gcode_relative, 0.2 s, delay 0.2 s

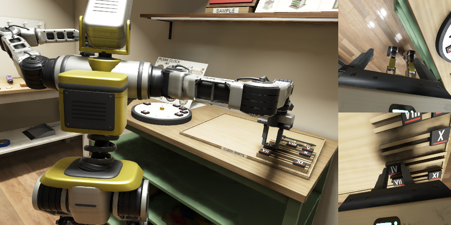R 80 -602 50, 0 -1 -100, -61 -79 1, 35. L 360 162 171, 0 0 -100, 0 -100 0, 110. Base. Camera -744 -204 388, 96 -2 -29, 1 -100 8

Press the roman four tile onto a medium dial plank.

T1 G91 G1 X20.5 Y26.2 Z17.5 A0.4 B0.0 C-0.5 S24.8
